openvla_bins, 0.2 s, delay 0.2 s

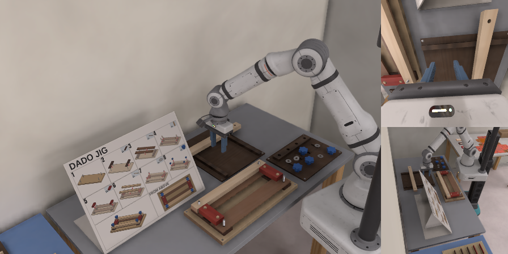R 111 76 1645, 4 84 54, -67 -38 63, 45. Base. Camera 1922, -4 -84 -55

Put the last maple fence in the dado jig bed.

121 112 158 128 129 128 104 128 128 128
